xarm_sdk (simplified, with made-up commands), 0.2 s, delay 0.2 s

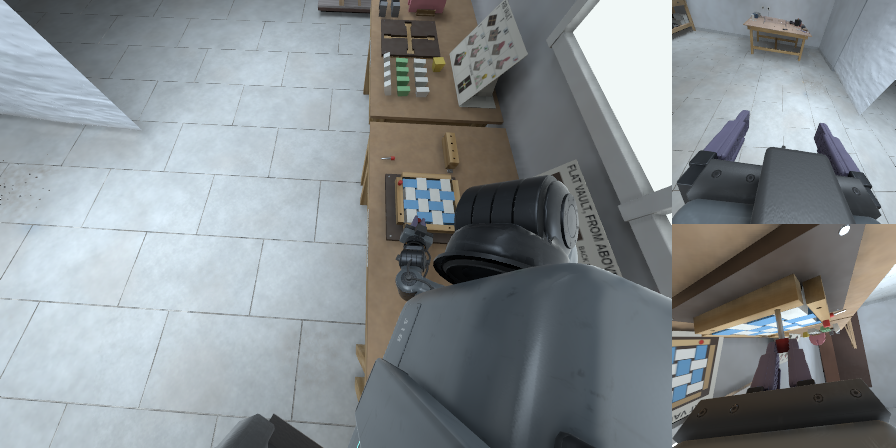R 62 -464 109, 6 -88 -47, 100 7 0, 16. L 566 425 578, 88 31 -35, 32 -95 -2, 94. Base. Head -62 69. Camera 186 -49 875, 17 -32 -93, -88 -47 0
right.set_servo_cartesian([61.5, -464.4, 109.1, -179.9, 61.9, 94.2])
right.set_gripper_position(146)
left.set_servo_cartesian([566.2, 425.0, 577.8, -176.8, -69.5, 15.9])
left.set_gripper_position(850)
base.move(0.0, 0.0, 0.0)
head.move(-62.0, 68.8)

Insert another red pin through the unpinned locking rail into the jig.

right.set_servo_cartesian([61.3, -463.7, 98.7, -179.9, 61.9, 94.3])
right.set_gripper_position(0)
left.set_servo_cartesian([566.2, 425.1, 577.9, -176.8, -69.5, 15.8])
base.move(0.0, 0.1, 0.0)
